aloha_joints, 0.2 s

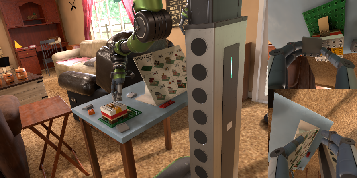R joints 56 -10 131 43 -111 114, 300 -419 342, 0 0 -100, -86 -50 0, 42, tips 0 -30 145, 12 30 146, -12 29 147. L joints -12 -22 101 -16 -105 -6, 298 230 108, 28 13 -95, -89 41 -21, 41, tips 0 28 144, 12 -31 147, -12 -30 146. Torso joints 796. Base. Camera -513 735 462, 75 -58 -33, -64 -76 -13
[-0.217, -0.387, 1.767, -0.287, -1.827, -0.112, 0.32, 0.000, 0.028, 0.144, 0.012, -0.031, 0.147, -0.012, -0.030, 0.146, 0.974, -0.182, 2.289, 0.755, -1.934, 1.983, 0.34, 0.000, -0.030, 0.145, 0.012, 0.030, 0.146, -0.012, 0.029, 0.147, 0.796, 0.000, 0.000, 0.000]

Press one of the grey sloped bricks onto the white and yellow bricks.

[-0.119, -0.383, 1.774, -0.197, -1.843, -0.018, 0.21, 0.000, -0.002, 0.132, 0.012, -0.002, 0.137, -0.012, -0.001, 0.137, 0.974, -0.182, 2.289, 0.755, -1.934, 1.983, 0.34, 0.000, -0.030, 0.145, 0.012, 0.029, 0.147, -0.012, 0.029, 0.147, 0.796, 0.000, 0.000, 0.000]
